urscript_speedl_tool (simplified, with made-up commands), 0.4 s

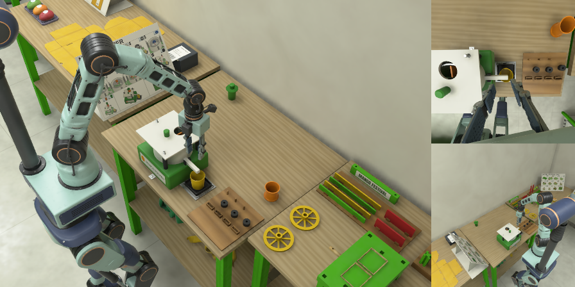R -79 1285 1190, -1 100 1, 81 1 -58, 42. Base. Camera 2264, 0 72 69, 100 0 0

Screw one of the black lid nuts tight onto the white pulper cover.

speedl(in_tool([-0.042, 0.248, 0.128, 0.01, 0.00, -0.11]), a=5)
rq_move(178)
set_base([0.000, 0.000, 0.000])
